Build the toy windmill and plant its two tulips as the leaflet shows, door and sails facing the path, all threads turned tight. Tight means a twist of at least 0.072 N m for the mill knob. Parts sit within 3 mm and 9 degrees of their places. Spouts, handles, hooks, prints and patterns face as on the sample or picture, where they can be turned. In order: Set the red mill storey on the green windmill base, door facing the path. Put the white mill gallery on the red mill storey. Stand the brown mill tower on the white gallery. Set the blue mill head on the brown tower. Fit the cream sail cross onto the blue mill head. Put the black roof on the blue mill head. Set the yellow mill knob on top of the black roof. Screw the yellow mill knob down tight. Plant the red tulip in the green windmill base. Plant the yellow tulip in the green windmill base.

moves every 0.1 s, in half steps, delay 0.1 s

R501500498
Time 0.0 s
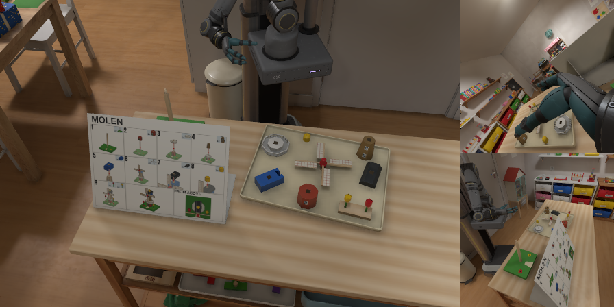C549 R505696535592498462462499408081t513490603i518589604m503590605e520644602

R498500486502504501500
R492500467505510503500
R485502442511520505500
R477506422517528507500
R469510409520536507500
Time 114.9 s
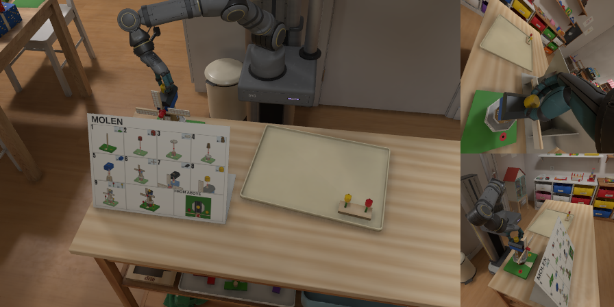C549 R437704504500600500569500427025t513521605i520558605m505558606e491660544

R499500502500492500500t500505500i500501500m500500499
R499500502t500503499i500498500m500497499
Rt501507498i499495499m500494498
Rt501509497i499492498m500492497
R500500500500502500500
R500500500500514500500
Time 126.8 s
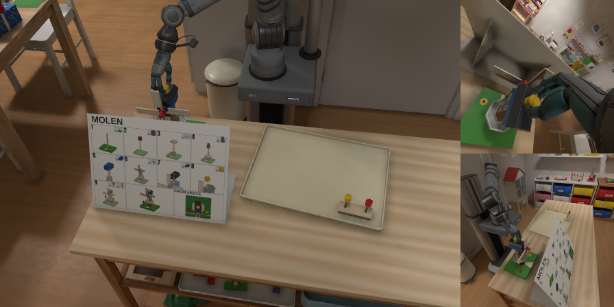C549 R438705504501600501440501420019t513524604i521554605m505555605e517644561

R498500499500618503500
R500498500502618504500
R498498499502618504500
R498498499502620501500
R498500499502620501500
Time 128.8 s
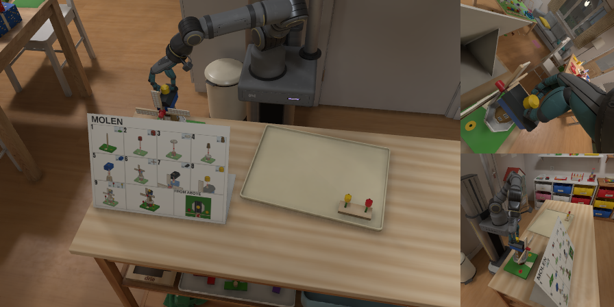C549 R438705504501600500400501494031t513518605i520561606m505561605e537660534

R497502500500382500500
R498500499500384500500e401448619
R498496499499386502500
R498492499499384502500
R497494498497382500500
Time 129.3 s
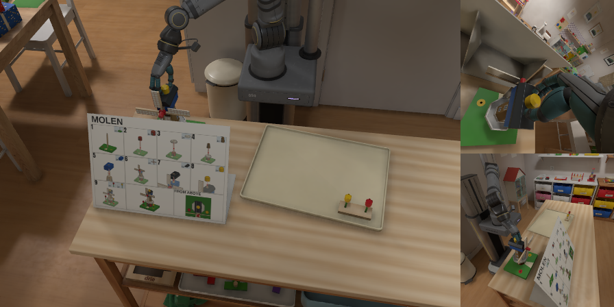C549 R438706504500600501444501417031t513518605i520561606m505561605e519643561

R498498496498380499500
R498502496498380499500
R498502499500380497500e410560433
R499504502500388497500
R499504502500404497500
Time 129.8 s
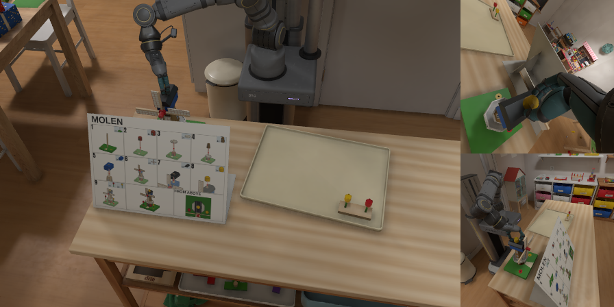C549 R437705503499600500535501406031t513518605i520561606m505561605e503651550

R500502500500426497500t500506500i500494500m500495500
R500500500501448498500
R500502500501468498500t500506500i500494500m500495500
R500502500500484500500t500505500i500498500m500495500
Rt500502499i500497499m500499499
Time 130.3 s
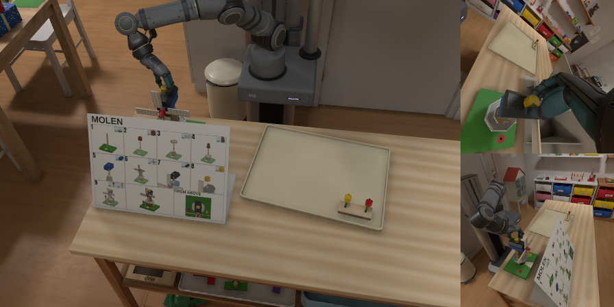C549 R437705503500600500575500434021t513523605i520556606m505556606e489662544

R500500500t500505498i500495499m500498499
Rt500508497i499494498m500497498
Ri499495499m500497499
R500498500500508500500m500496499
R500498500500520500500i499495499
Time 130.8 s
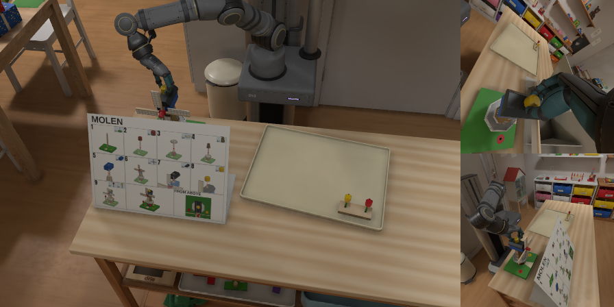C549 R437705503500600500575500434020t513524604i520556606m505556605e489662544

R501498498500544500500
R501498498500576500500t501508499e559452517
R501498498500602500500t501508498i499494498
R500498500500614500500t501510498
R500500500500616500500t501511497
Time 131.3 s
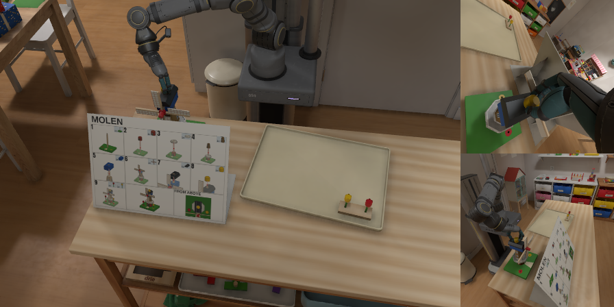C549 R438705503500600500532500405019t513523604i520555605m505555605e499654547

R500500500500616500500t501512497m500496499
R500500500500616500500e571464565
R497500500502616501500t502511497m500496498
R498502499502616501500e562490517
R498502499500616503500
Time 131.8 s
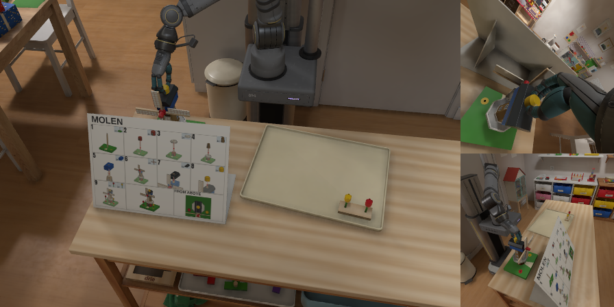C549 R438706504501600501444501417019t513524604i520556605m505556605e517644561

R498498499500616503500
R498496499500616503500
R498498499502618504500e575604350
R498498499502618501500
R497498500502618501500
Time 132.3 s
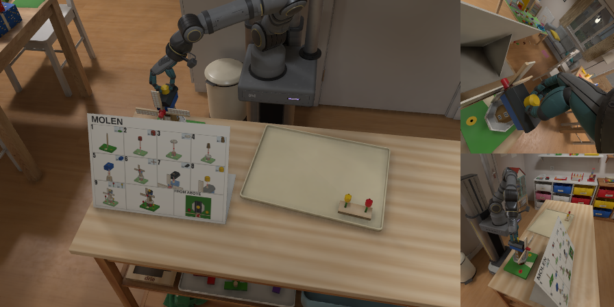C549 R438705503501600500400501495019t514524604i520556605m505555605e535654541

R497500500502616501500
R497500500502610501500
R497500500502594501500
R499500502500574500500t500506498i500496499m500498499
R498500503500552500500t500501500i500499500m500499500
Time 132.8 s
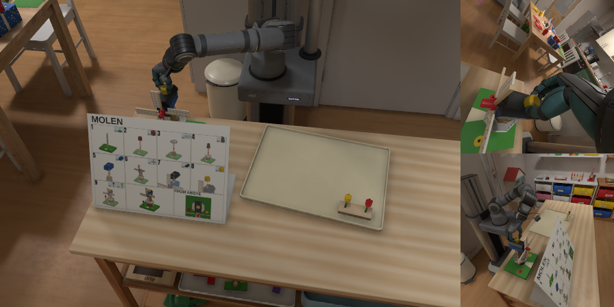C549 R438706503500600501430499571019t513523604i520555605m505555605e528674521

Rt500499500i500501500m500501500
R499498502498496499500t500499500i500503500m500502500e501502498
R499498502498460499500t500499500i500503500m500503500
R500496500498424499500t500499500i500504500m500504500
R500498500500398500500t500498500i500503500
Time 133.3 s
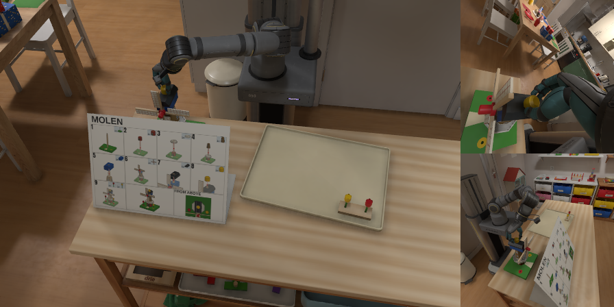C549 R438706503500600500431500573025t513520605i520558605m505557605e525677520

R500498500500386500500i500503500
R499500502500384500500m500501500e540412582
R499500502500384500500t500499500m500501501
R499502502502384501500
R497502500502384501500m500501500
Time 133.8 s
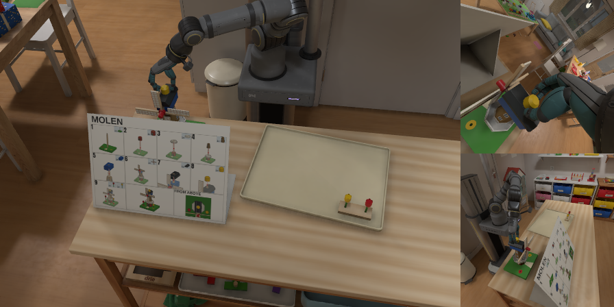C549 R438705503501600500400501492030t513518604i520561605m505560605e536659535

R498504499500386500500
R498500499498388499500
R497496500497390500500e422480562
R497490500497388500500
R500494497497386500500
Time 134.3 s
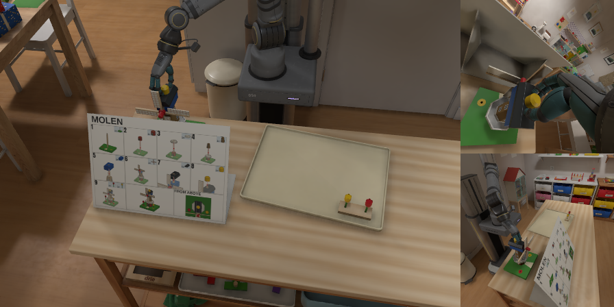C549 R438706504500600501444501417030t513518604i520561605m505561605e519643562

R498498496498384499500
R497500498498382499500
R498502499500382497500
R498504499500388497500
R500504500500402497500
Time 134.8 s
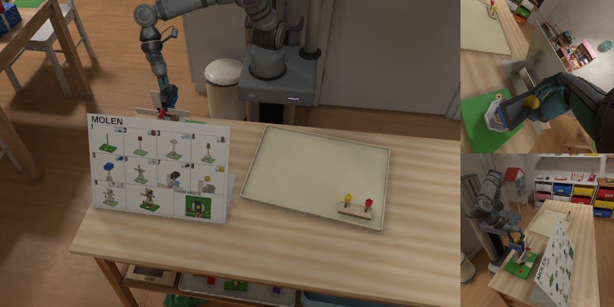C549 R437705503499600501532501405030t513518604i520561605m505561605e503651550

R500502500500422497500t500504500i500496500m500497500
R500502500498444499500t500505500i500495500m500496500e458542480
R500500500500464500500i500495500m500496500
R500500500500482500500t500504500i500495500m500496500
Rt499499500i500495500m500496500
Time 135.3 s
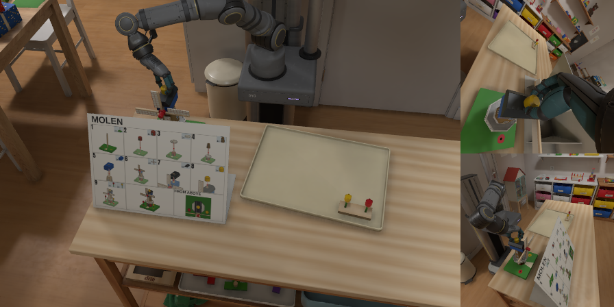C549 R437705503500600500574500433022t513522605i520557605m505557605e490661544

Rt499500500i500499500m500501500
Rt500505499i499498499m500499499
Rt501509498i499496499m500497499
Rt501511497i499494498m500495498
hold
R500500500500512500500i499493498m500495498
R500498500500528500500
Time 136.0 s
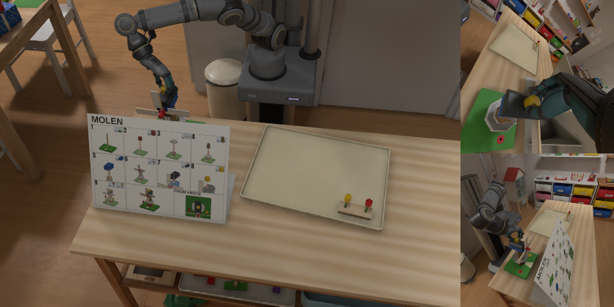C549 R437706503500600500575500433019t513524604i520555605m506556605e489662544

R500498500500560500500
R500498500500592500500t501507499i499494499m499496500
R500498500500616500500t501506499i499495499m499497500e593434539
R500500500500626500500t500508498m500497499
R500500500502630501500t501509497i499494498
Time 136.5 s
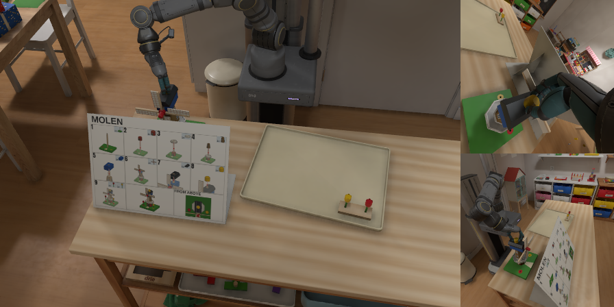C549 R437706503500600500511500401019t513523604i520555605m505555605e506650551

R499500502502630501500t501511497m500496498
R499500502502626501500e566470566
R497502500499620502500e562486527
R498502499499620502500t501509498i499493499
R498500499500624503500i499492498
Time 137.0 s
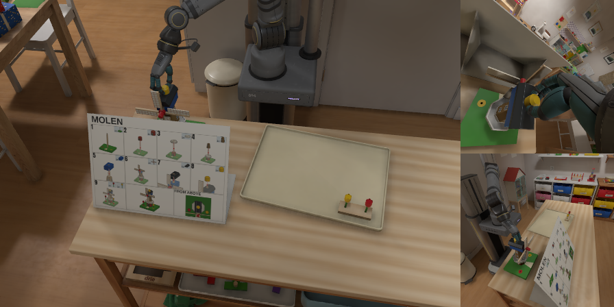C549 R438706504502600500430501429018t513525604i521556605m505555605e519643562

R498496499502628504500
R498496499502628504500
R498498499503628502500
R498498499502630501500
R498500499502620501500e455600411
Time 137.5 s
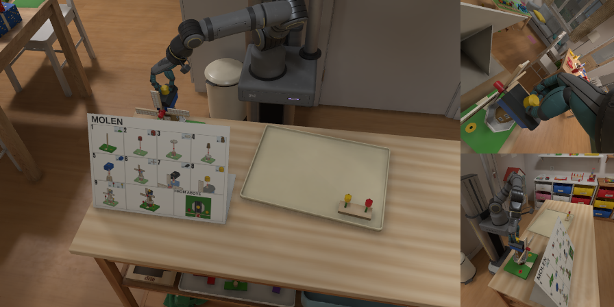C549 R438706503501600500402501521018t512524604i521555605m505554604e536660533

R498500499502602501500
R497500500502578501500t501505499i499497500m500499500
R497498500500556500500t501500500i500501500m500501500
R499498502498526499500t501499500
R499498502498492499500t501499500i500502500m500502500
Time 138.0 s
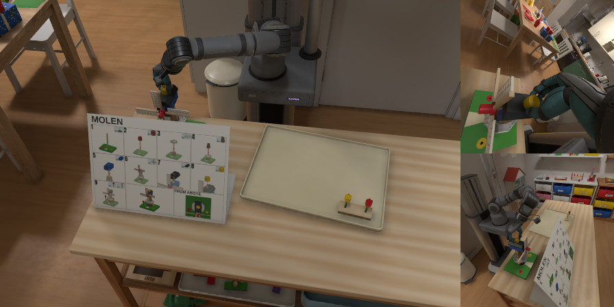C549 R438706503499600501437499578020t511522605i521555605m505555604e525676520

R497498500498452499500t501499500i500503500m500503500
R498498499500414500500t501498500i500504500m500503500e566454535
R500498500500386500500t501496500i500505500m500504501
R502500501500374500500
R499502502500372500500t500498500i499502500
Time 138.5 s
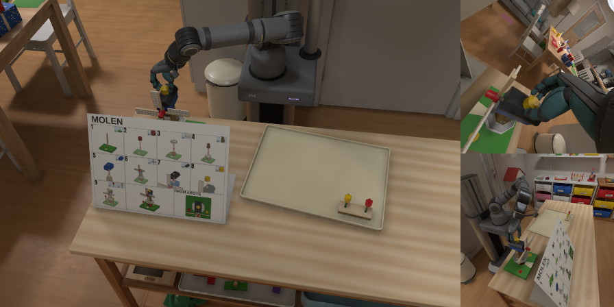C549 R438705503500600500406500534029t512518605i521560605m505559605e534669525

R497502500502372501500m500501500
R497502500502372501500m500501500
R498504499500374500500e399422649
R497500500498378499500t500501500
R497494500497386500500
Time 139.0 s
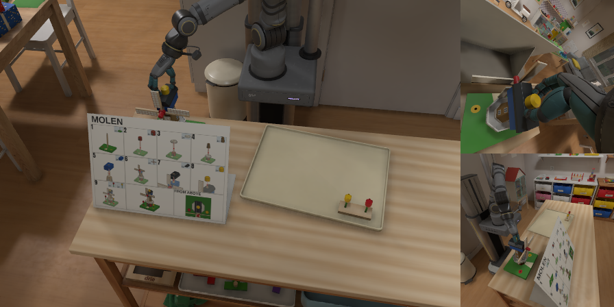C549 R438707503501600501421502438032t512517605i520561605m505561605e526645555

R498490499497388500500
R500494497497384500500
R498498496498376499500
R497500498498372499500
R498502499500372497500e401566432
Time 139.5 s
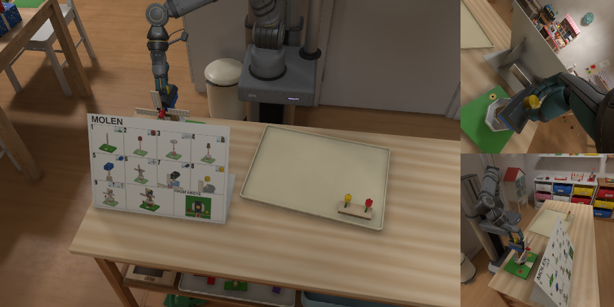C549 R437705503499600501502501400031t512518605i520561605m505561605e510647555

R499504502500388497500
R500504500500408497500t500504500i500497500m500497500
R500502500500434497500t500506500i500495500m500495500
R500502500501456498500t500506500i500495500m500495500
R500502500501476498500t500505500i500495500m500495500
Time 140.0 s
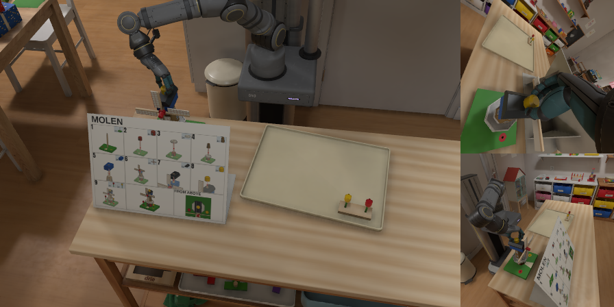C549 R437706503500600500570500429023t513522605i520558605m505557605e492659545

R500500500t500500499i500495500m500495500
Rt500503499i500498499m500499499
Rt501507498i499497499m500498498
Rt501512497i499496498m500496498
Ri499495498
Rm500495498
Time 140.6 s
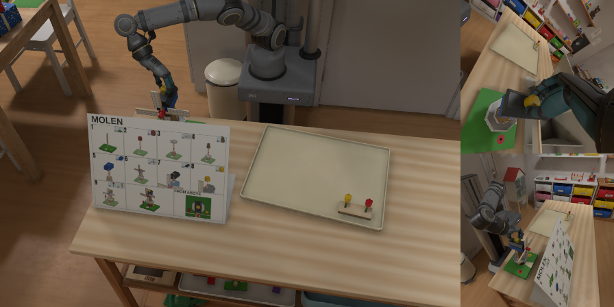C549 R437706503500600500575500434019t513524604i520556605m505555605e489662544

R500498500500508500500t501511497i499493499m500494498
R500498500500522500500t501512497
R500498500500550500500
R500498500499584502500i499493498e568446522
R500498500499608502500
R500498500500620500500
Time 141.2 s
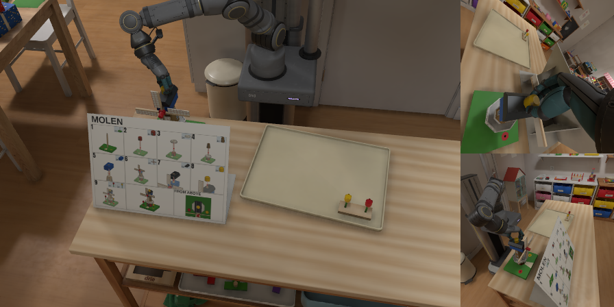C549 R437706503500600500546500411018t513524604i520555605m505555605e500653548

R500498500500622500500
R500500500500622500500
R500500500500622500500e571464570
R499500502502620501500
R498502499502618501500e563496501
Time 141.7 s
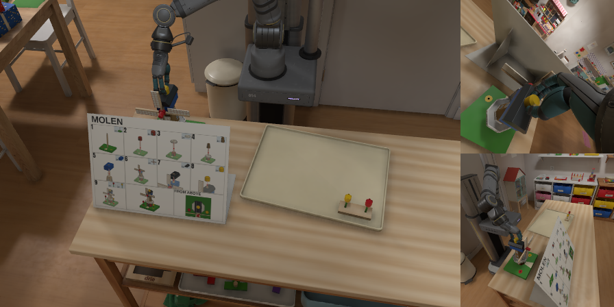C549 R438706504501600500452501412018t512525604i520556605m505555605e517643562

R498500499500618503500
R498498499500620503500
R498496499502622504500
R498498499502618504500
R498498499500606503500
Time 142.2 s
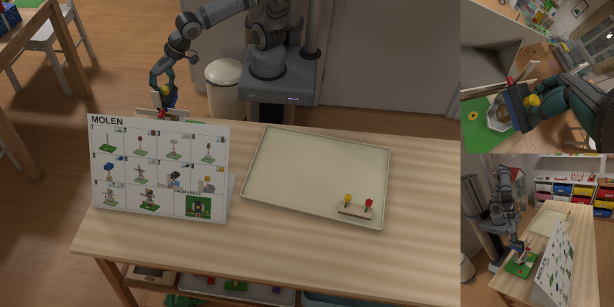C549 R438706504501600500403501478018t513525604i520556605m505554605e532651545

R498500499502590501500
R497498500500576500500e480568434
R497498500500566500500
R497498500500556500500
R497500500501550498500t504513496
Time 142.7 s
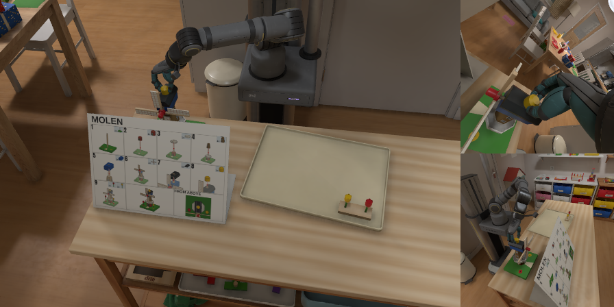C549 R438706503500600500411500546018t511524604i520555605m505554605e534669525

R497500500501544498500
R497498500500538500500
R497498500500530500500
R497498500500522500500t507513496
hold
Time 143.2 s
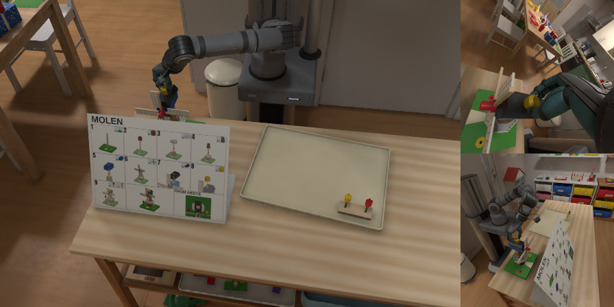C549 R438706503499600500432500573018t509524604i520554605m505554605e527675521

hold
hold
Rt509513496
hold
hold
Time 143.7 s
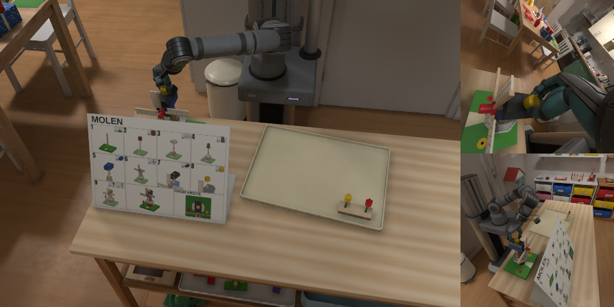C549 R438706503499600500435499576018t510524604i520555605m505554605e525675520

Rt504507499i499497499m500498499
Rt499500500i500499500m500500501
Rt500499500i500501500m500501500
Rt500499500i500502500m500502500
Rt501499500i500503500m500503500
R500500500t501498500i500503500m500503500
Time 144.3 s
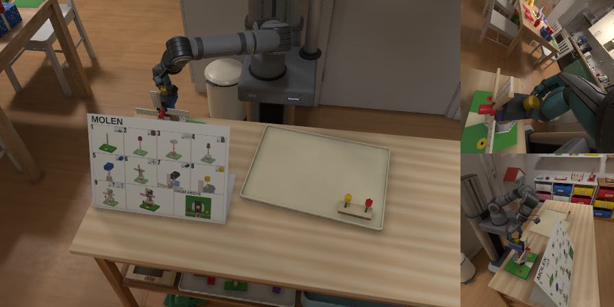C549 R437706503499600500436500576022t509521604i520556605m506556605e525675520

Rt503496500i500504500m500504500
Rt504496500m500504500
Rt503498500
Ri500501500
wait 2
R499480502
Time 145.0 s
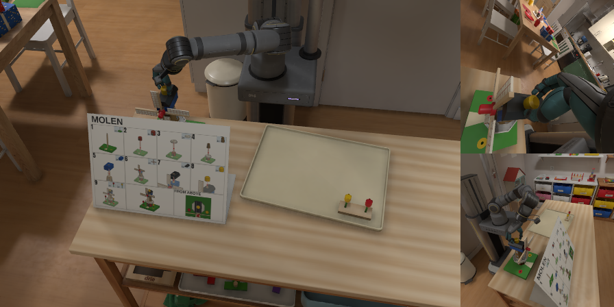C549 R438706503499600500436500576031t512517604i520561605m506561605e525675520

R499462502
R499452502
R498458499
R498472499
hold
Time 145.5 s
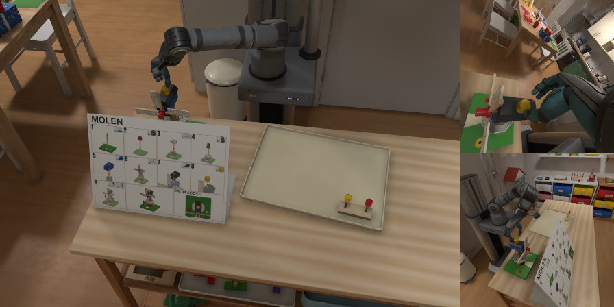C549 R437698503499600500436500576031t512517604i520561605m506561605e523673522

R500496500
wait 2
Ri500502500m500499500
Rt500494501i499509501m499492495
Rt500484501i496518501m499481482
Rt500477500i494521500m499477466
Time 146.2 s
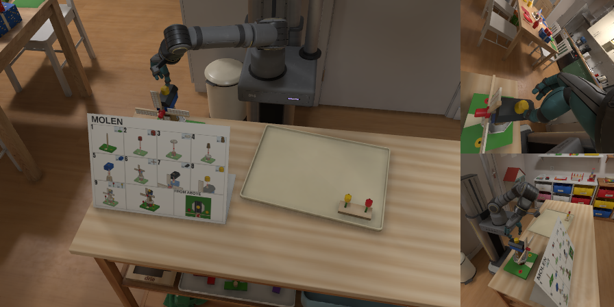C549 R438697503499600500436500576035t512514605i519567606m505555602e523672522

Rt500479498i495519498m500485467
Ri496510497m500495479
Rm501500490
hold
Ri500501500
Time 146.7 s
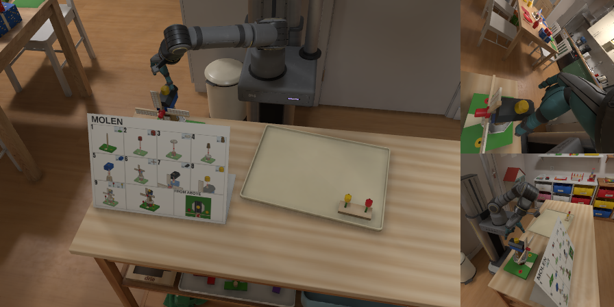C549 R438697503499600500436500576060t512490604i513588604m505537564e523672522

Rm500500499
hold
R509496494t501505501i500489502
R528488485t501510501i500488502
R552482471499492502500t500513501i500489501
R578482460497484505500t500512500i500490500e570498508
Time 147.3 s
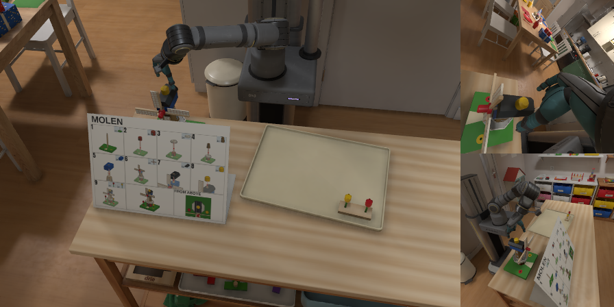C549 R441696502499600500435500576048t513497605i513579606m505537563e524672522

R595488450494474508500t500511500i500490500
R605494445492466511500t500511500i500490500
R608500444491460513500t500502500i500500499
R608506444489458512500t500505499i500496499m500500499
R608510444489460512500t500502500i500496500m501500500e598512548
